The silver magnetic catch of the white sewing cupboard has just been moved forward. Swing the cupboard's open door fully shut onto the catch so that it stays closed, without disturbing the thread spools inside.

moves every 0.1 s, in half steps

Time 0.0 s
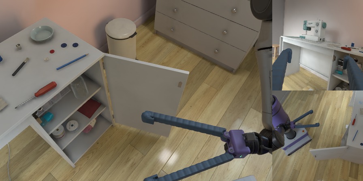C555 R506663309400507500500500600190e603581387

R500498500500500500460
R503496508501500498460
R509494522501500494460
R516490539499500488460
R520488553500500482460
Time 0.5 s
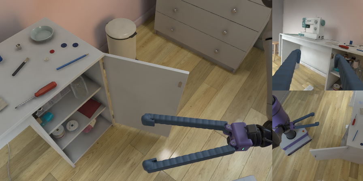C555 R509662315401513500501500600114e607573388

R523486561500500478460
R524486564501502476460
R524488564501502476460
R522490563501502476460
R524488564501502476460
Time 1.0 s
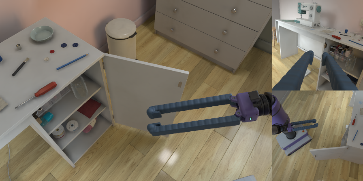C555 R515659332406533501501500600019e612533385

R524488564501504476468
R524488568502506474500
R524488568502506474500
R527488572502506474500
R528490577503506472500
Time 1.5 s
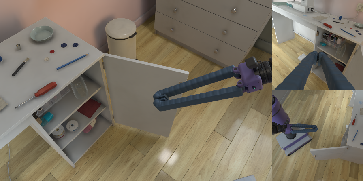C555 R522657351416554505505498600000e610498371

R531488585502508470500
R532486588501510471500
R534486596502512470500
R536490597499512470500
R534490598499512470500
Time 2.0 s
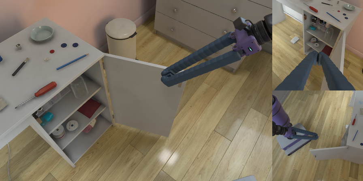C555 R531654375433573510512497599000e605471352

R534494600500514473500
R534498602501514476500
R534502600500514478500
R536508601500514478500
R534518596498512481500
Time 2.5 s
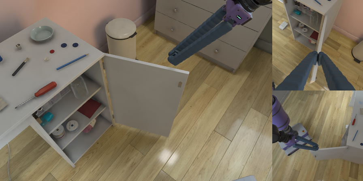C555 R541656402450586515522496597000e601465345

R531530590499512484500
R527544576500512487500
R523554556501510489500
R516566539502508492500
R512576524501506494500
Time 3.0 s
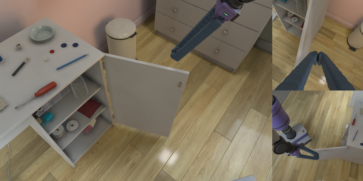C555 R548671418460590516529496596000e598476355

R507572508
R504566497502504496500
R503550495
R501532494
R500516496
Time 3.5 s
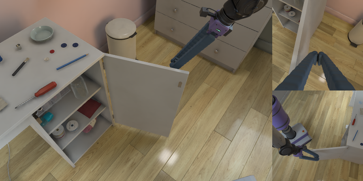C555 R548685418462591517531495595000e595487363

hold
hold
hold
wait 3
R500496500
hold
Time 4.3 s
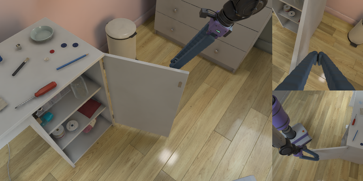C555 R548685418462591517531494595000e595488363

hold
hold
R499498493
R497498483
R497496471497500501500
R495496462497502501500
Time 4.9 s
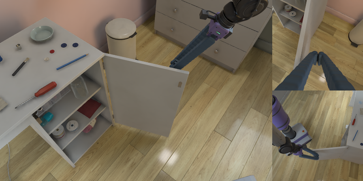C555 R548685414462591517531495595000e594487362

R492498453497502501500
R488500444496502500500
R481502435494502499500
R476500427496504500500
R467500418495504502500
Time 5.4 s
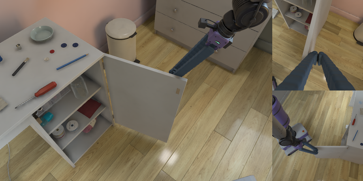C555 R544685399463591515534498594000e589483359

R461500413493502501500
R455500412491502500500
R448500411490504502500
R445500414490504502500
R442500415489504504500
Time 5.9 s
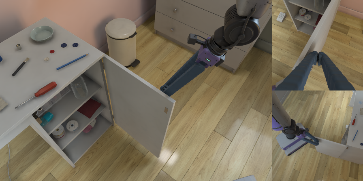C555 R531686376463592511537504593000e575481352

R438498419489504504500
R433498424489504504500
R429498428490504502500
R426498434490504502500
R422498441491504504500
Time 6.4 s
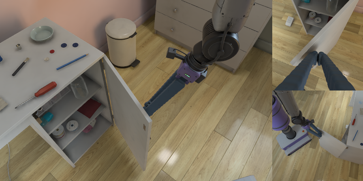C555 R513686356463593506542511590000e557480342

R420498446491504504500
R417498451491504504500
R414498457491504504500
R415498464492504503500
R414498470494504504500
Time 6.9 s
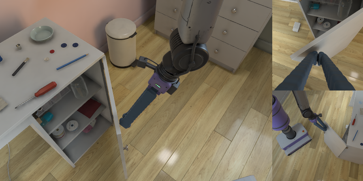C555 R490686344461592501545518587000e541481331

R412498475494506504500
R413498481494506504500
R415496486496504504500
R415496491495504506500
R419496497496504504500
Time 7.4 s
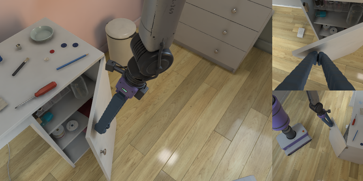C555 R466686339460591498549523584000e529485323

R423496501496504504500
R424496504497504505500
R428496509497506505500
R431496512
R435496514498504504500
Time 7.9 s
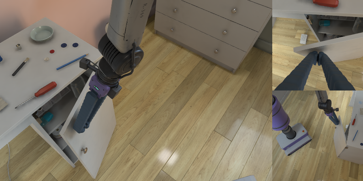C555 R446686340458591497551527582000e522490319

R440496517498504504500
R443494516498504504500
R444494517498504504500
R448496519498504504500
R454496519498504504500
